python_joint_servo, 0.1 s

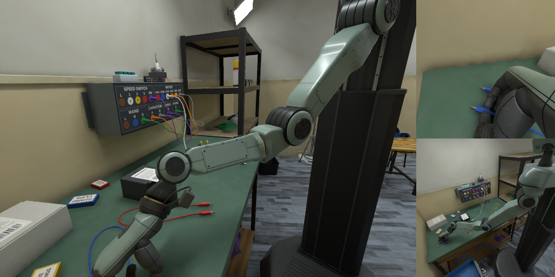R joints 22 38 49 29 -52 -5, 805 -159 798, 14 42 -90, 95 -32 0, 0, tips 23 41 129, 24 68 131, 8 53 89, -13 48 80. Torso joints 636. Base. Camera 868 90 1173, -69 -67 -28, -69 73 -3
arm.servo_j([0.385, 0.656, 0.861, 0.512, -0.906, -0.093])
arm.gripper.move(0.000)
arm.move_thumb(0.023, 0.041, 0.129)
arm.move_index(0.024, 0.068, 0.131)
arm.move_middle(0.008, 0.053, 0.089)
arm.move_ring(-0.013, 0.048, 0.080)
torso.move(0.636)
base.move(0.000, 0.000, 0.000)

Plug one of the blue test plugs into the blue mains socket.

arm.servo_j([0.385, 0.655, 0.860, 0.514, -0.904, -0.095])
arm.move_thumb(0.023, 0.044, 0.127)
arm.move_index(0.025, 0.064, 0.128)
arm.move_middle(0.008, 0.053, 0.085)
arm.move_ring(-0.013, 0.048, 0.077)
